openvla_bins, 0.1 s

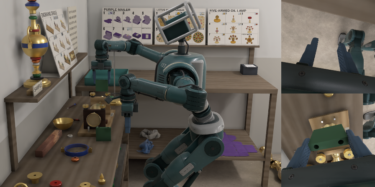R -221 -69 2142, -1 97 26, 100 1 -1, 70. L -55 151 1625, 0 97 26, 3 -25 97, 40. Base. Camera 1420, 1 -97 -25

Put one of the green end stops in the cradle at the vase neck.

129 134 130 128 128 128 138 128 128 128 128 128 128 92 128 128 128
